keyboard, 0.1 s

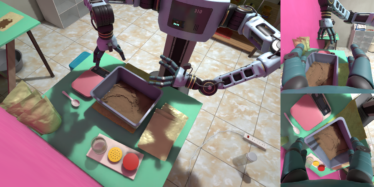R -117 572 564, 0 100 0, 91 0 42, 112, tips 19 -66 131, 19 66 131, -19 66 131, -19 -66 131. L 102 540 477, -92 0 40, 40 0 92, 112, tips 19 66 131, 19 -66 131, -19 -66 131, -19 66 131. Base. Camera 828, 4 84 55, 100 -5 0

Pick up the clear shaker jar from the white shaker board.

B 17 -17 3.4
